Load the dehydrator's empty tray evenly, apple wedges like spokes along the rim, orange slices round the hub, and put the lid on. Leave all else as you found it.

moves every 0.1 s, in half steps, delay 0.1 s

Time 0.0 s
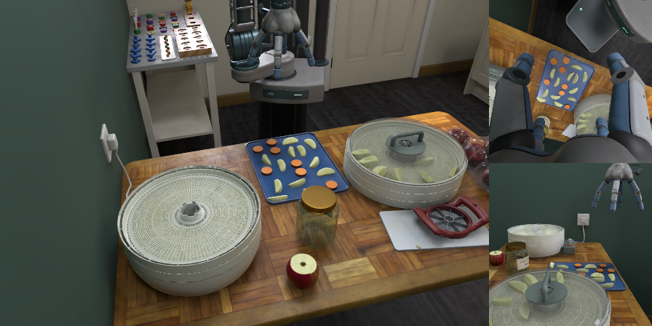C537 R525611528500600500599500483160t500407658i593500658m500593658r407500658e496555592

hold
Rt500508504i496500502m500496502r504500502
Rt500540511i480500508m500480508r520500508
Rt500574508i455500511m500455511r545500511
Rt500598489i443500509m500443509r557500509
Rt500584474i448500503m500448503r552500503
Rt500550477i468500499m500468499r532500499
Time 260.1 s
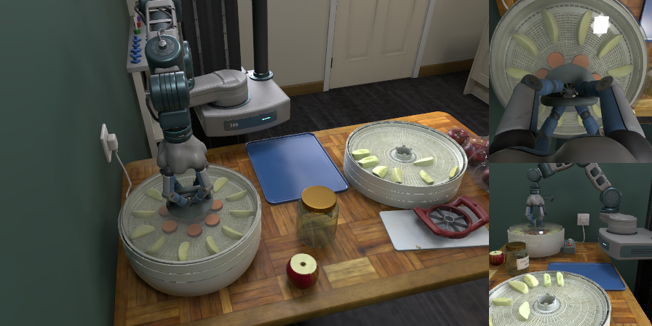C537 R465643415501600500584499446036t500469657i526500657m500525657r474500657e451554482

Rm500505500
hold
hold
R500488500
R498476501
R501454502
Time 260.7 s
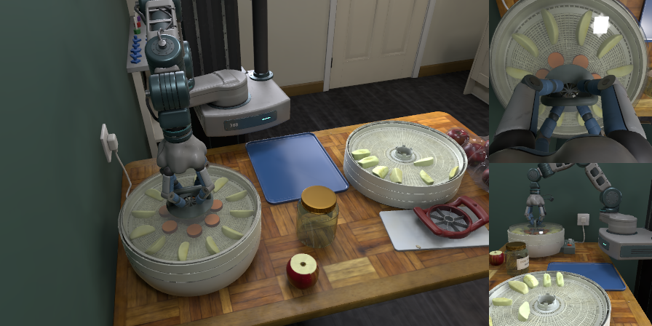C537 R465642415501600500584499446042t500469657i530500657m500530657r470500657e451554482

R501436504
R503426515e495486528
R505430535
R507442563
R511456584
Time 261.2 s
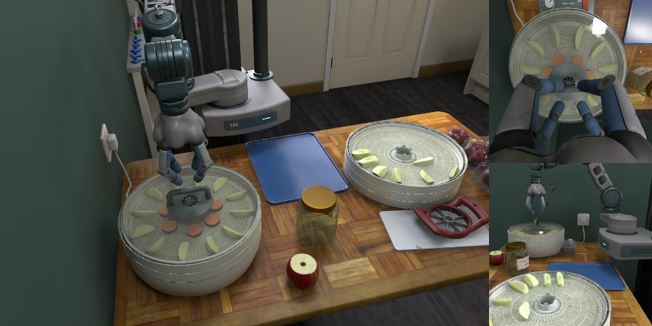C537 R465627419501600499584499446042t500469657i530500657m500530657r470500657e450549489

R514464595
R514470595
R511476580
R508482562
R507488542
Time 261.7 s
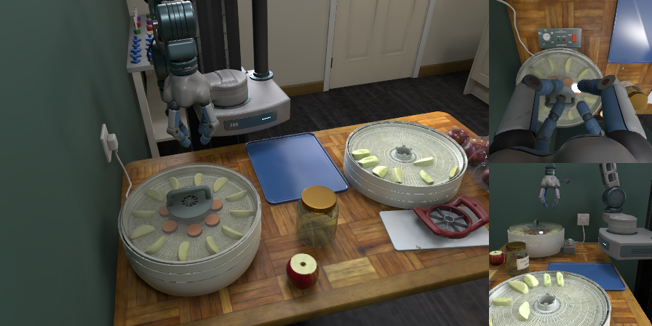C537 R468617441500600499584499446042t500469657i530500657m500530657r470500657e447542510

R504494524
R502496511
hold
hold
hold
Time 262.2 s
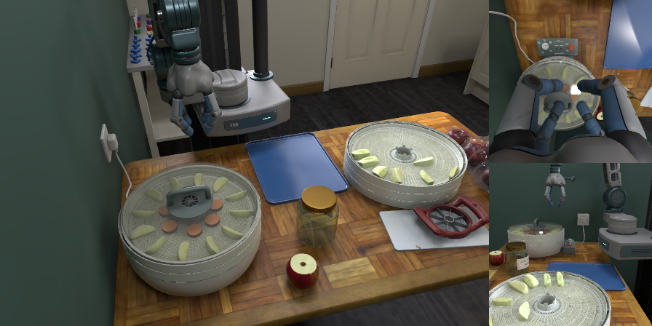C537 R469615447501600499584499446042t500469657i530500657m500530657r470500657e446541515

Rt500485501i508500500m500509500r491500501
Rt500476504i514500503m500514503r486500503
Rt500476504i514500503m500514503r486500503
Rt500475501i514500502m500514502r486500502
Rt500476499i514500501m500514501r486500501
Rt500480499i514500501m500514501r486500501
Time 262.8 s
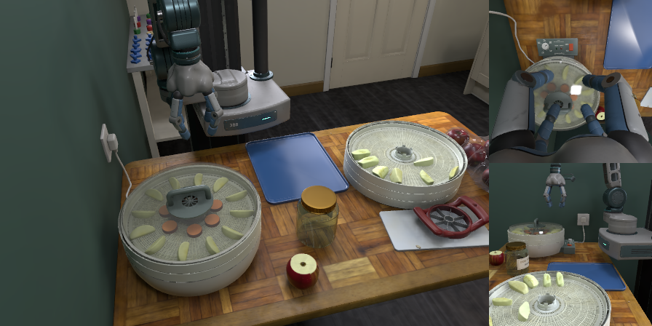C537 R469615447501600500584499446083t500442661i544500660m500545660r456500660e446541515

Rt500486499i514500500m500514500r486500500
Rt500489499i514500500m500514500r486500500
Rt500490499i514500499m500514499r486500499
Rt500491499i512500499m500511499r488500499
Rt500491498i510500499m500509499r491500499
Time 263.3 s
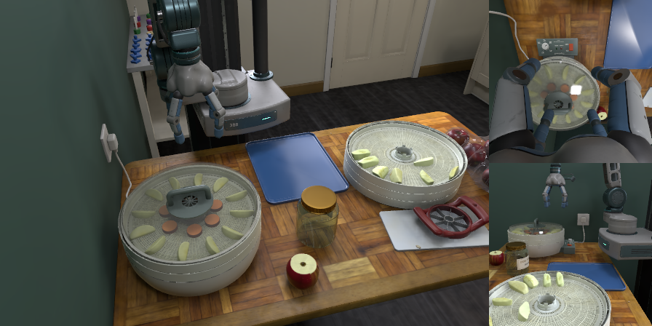C537 R469615447501600500584499446130t500416660i565500661m500565660r435500661e446541515

Rt500493498i507500500m500506500r493500500
Ri505500500m500505500r495500500
Ri505500500m500504500r495500500
Ri505500500m500504500r495500500
Ri505500500m500504500r495500500
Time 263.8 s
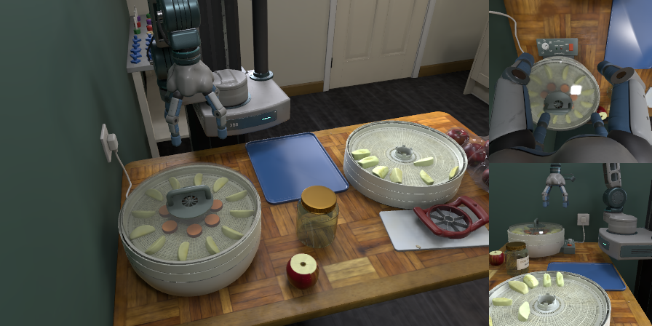C537 R469615447501600500584499446149t500407657i576500660m500575660r424500660e446541515

Ri505500500m500504500r495500500
Ri505500499m500504500r495500500
Ri505500499m500504500r495500499
Ri505500499m500504500r495500499
Rm500505499r495500499
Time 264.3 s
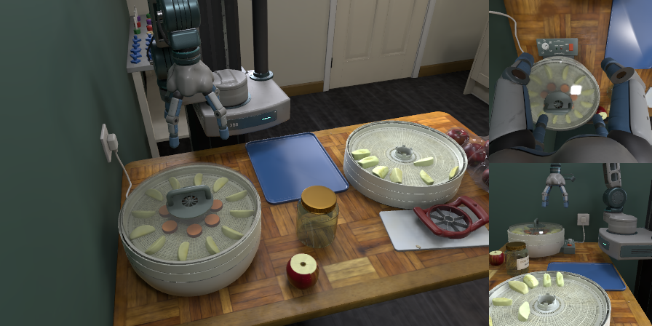C537 R469615447501600500584499446156t500407657i583500659m500582660r417500660e446541515

Ri504500499m500505499r496500499
Ri504500499m500505499r496500499
Rm500504499r496500499
Ri503500500m500504499r496500499
Ri503500500m500504499r496500499
Ri503500499m500504499
Rm500503499
hold
Ri501500500
done
